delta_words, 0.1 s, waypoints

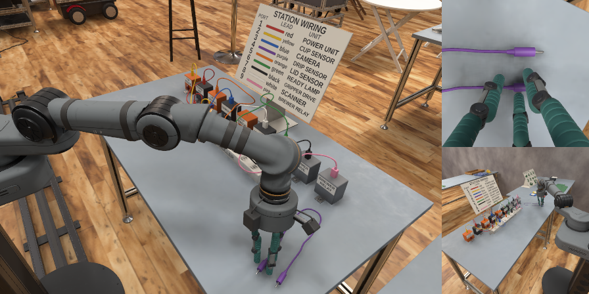R 114 677 415, 0 99 -16, 12 -16 -98, 33. Base. Camera 694, 0 62 78, 100 0 0

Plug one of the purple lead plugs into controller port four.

R left 1 down 4 tipaway 0 close 33 B500501500
